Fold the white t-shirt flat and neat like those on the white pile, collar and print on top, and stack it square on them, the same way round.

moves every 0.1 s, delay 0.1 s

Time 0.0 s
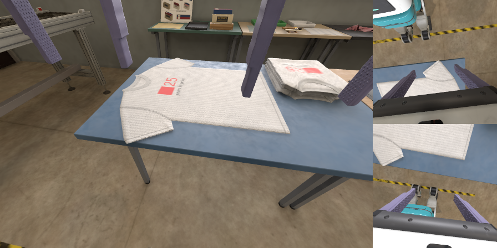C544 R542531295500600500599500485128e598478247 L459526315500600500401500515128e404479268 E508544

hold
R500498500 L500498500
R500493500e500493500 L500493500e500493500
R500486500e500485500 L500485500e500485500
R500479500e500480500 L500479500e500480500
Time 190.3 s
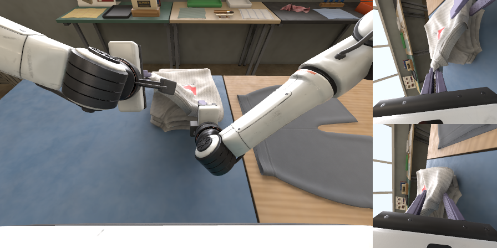C553 R516597339500549587501587451055e574522302 L473567345499556583500583444006e410489281 E500553

R500488501
R500491500500500500497
R500495500
hold
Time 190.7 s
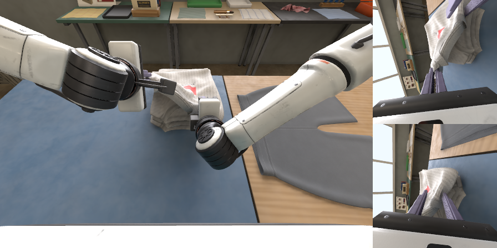C553 R516593340500549587501587451050e575519301 L473567345499556583500583444006e410489281 E500553

hold
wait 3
R500500496 L501497501
R499500492500500500504 L501495501
R497501488499500500500 L502492502
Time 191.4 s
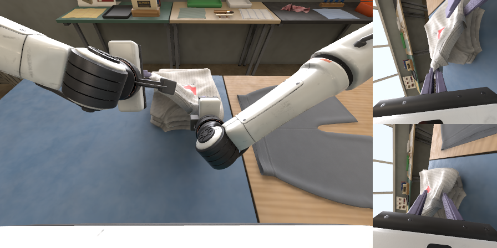C553 R516592339500549587501587451050e575519301 L473566345499556583500583444006e410489281 E500553

R496502487499500500511 L502489502e501493494
R494503489 L502488503e501492493
R493504491500500500522 L503488503
R491505494 L502488503
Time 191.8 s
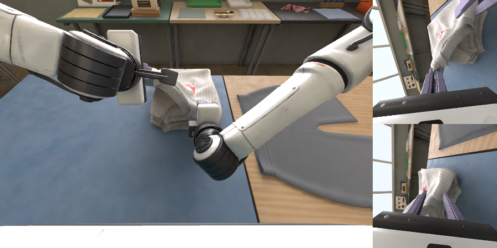C553 R514593334500550587501587450062e572520302 L474562346499556583500583444006e410486279 E500553

R490506497499500500508 L502489502
R490505499 L502491502
R492503500 L501493502
hold
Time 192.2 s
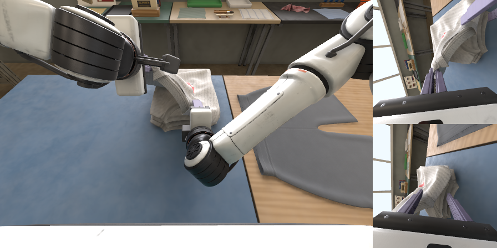C553 R510595333500550586501586450080e568522303 L475557347499556583500583444006e410485277 E500553

hold
R500500500
hold
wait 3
R501501500500501501500
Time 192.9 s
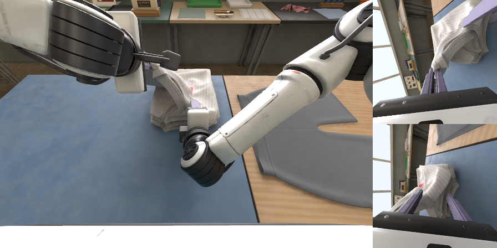C553 R509596333500551586501586449080e567523303 L475557348499556583500583444006e410485277 E500553

R501501500500502503500
R501501500500503505500
R502502500500503506500
R502503500500504508500
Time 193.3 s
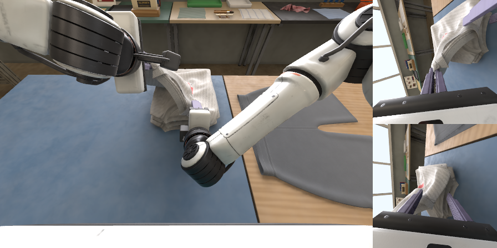C553 R509596333500551586494586450080e567524303 L475557348499556583500583444006e410485277 E500553

R502503500500505509500
R502503500500506510500
R503503501500506510500e505507500
R503504501500506510500
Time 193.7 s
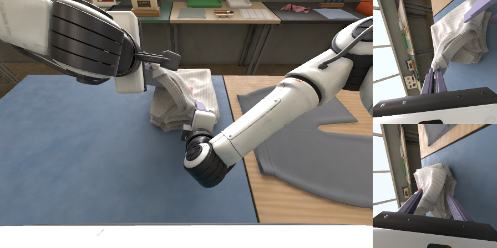C553 R510598333500551586478584451080e570528303 L475557348499556583500583444006e410485277 E500553

R503504501500506511500e503502500
R503504501500507513500e502498500
R504504502500508513500e504501500
R504504504500508513500
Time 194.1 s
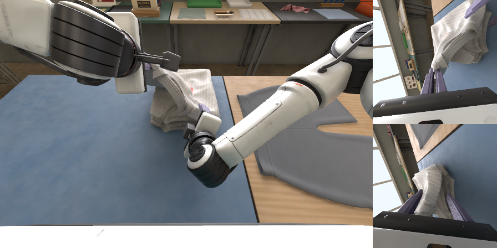C553 R511600333499550586459579454080e571529303 L475557348499556583500583444006e410485277 E500553

R503503506500507512500
R502502509500504508500
R502501511500502504500
R501499512
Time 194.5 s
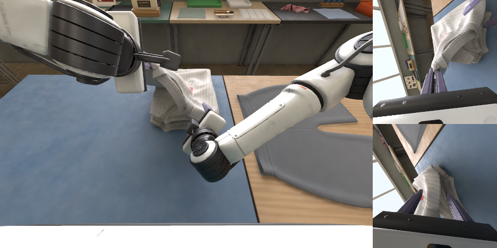C553 R513601337500550586444571458080e575532302 L475557348499556583500583444006e410485277 E500553

R501498512500500500479
R500495507
R498492502501500500460
R497494498500500500460
